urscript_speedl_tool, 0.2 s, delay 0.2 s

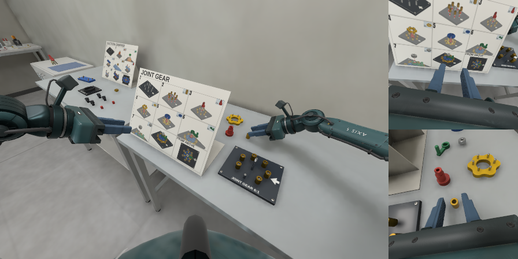R 259 401 470, -67 59 44, 55 0 84, 34. L -206 252 317, 55 57 61, 74 0 -67, 32. Base. Camera 1296, 0 64 77, 100 0 0

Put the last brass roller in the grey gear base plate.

speedl(in_tool([-0.020, 0.000, 0.027, 0.00, 0.00, 0.00]), a=5) # right
rq_move(177) # right
speedl(in_tool([0.000, 0.000, 0.000, 0.00, 0.00, 0.00]), a=5) # left
rq_move(181) # left
set_base([0.000, 0.000, 0.00])
